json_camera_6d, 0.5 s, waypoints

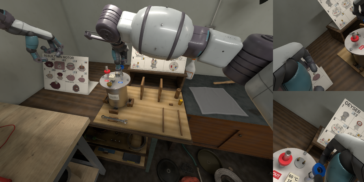R -83 -129 580, -1 77 64, 21 -63 75, 15, tips 24 33 133, 26 82 135, 9 56 78. L -411 -155 504, -1 77 64, -38 59 -71, 24, tips 24 -27 133, 25 -89 135, 9 -55 93. Base. Head 11 40. Camera 574, 0 -77 -64
{"right": {"position": [-0.083, -0.129, 0.580], "rotation": [-0.977, -0.141, 0.158, 0.212, -0.625, 0.751], "gripper": 0.015, "thumb": [0.024, 0.033, 0.133], "index": [0.026, 0.082, 0.135], "middle": [0.009, 0.056, 0.078]}, "left": {"position": [-0.411, -0.155, 0.504], "rotation": [0.925, 0.248, -0.287, -0.379, 0.592, -0.711], "gripper": 0.024, "thumb": [0.024, -0.027, 0.133], "index": [0.025, -0.089, 0.135], "middle": [0.009, -0.055, 0.093]}, "base": [0.000, 0.000, 0.000], "head": [0.189, 0.694]}

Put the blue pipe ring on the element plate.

{"right": {"position": [-0.083, -0.121, 0.587], "rotation": [-0.977, -0.141, 0.158, 0.212, -0.625, 0.751], "gripper": 0.000, "thumb": [0.025, 0.037, 0.132], "index": [0.027, 0.076, 0.134], "middle": [0.009, 0.056, 0.078]}, "left": {"position": [-0.411, -0.155, 0.504], "rotation": [0.925, 0.248, -0.287, -0.379, 0.592, -0.711], "gripper": 0.024, "thumb": [0.025, -0.027, 0.133], "index": [0.025, -0.089, 0.135], "middle": [0.009, -0.055, 0.093]}, "base": [0.000, 0.000, 0.000], "head": [0.188, 0.694]}
